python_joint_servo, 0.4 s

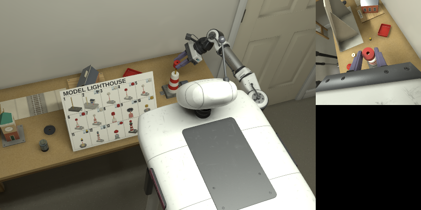R joints 85 98 -80 95 -40 81 -68, 690 -159 212, 13 70 -71, 98 -18 0, 35. Torso joints 633. Base. Camera -449 451 1548, 55 -26 -79, -33 -94 7
arm.servo_j([1.478, 1.704, -1.396, 1.657, -0.697, 1.421, -1.179])
arm.gripper.move(0.035)
torso.move(0.633)
base.move(0.000, 0.000, 0.000)

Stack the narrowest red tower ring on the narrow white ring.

arm.servo_j([1.478, 1.698, -1.400, 1.657, -0.698, 1.423, -1.184])
arm.gripper.move(0.025)
